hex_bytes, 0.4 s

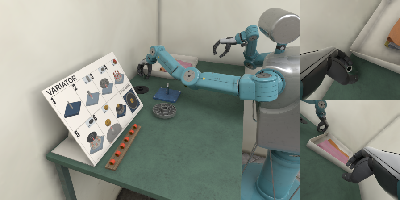R 429 426 1303, -29 94 19, -79 -35 51, 24, tips 15 27 124, 21 66 125, 4 66 125. L -34 541 1236, -6 100 6, 70 9 -71, 36, tips 15 -21 124, 21 -73 125, 4 -72 125. Base. Camera 565, 0 50 86, 100 0 0

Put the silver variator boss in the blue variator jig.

800800800800800800BED800800800800800800800800800800800800800800800B937FE7C77FF8008468017FD864803800800800
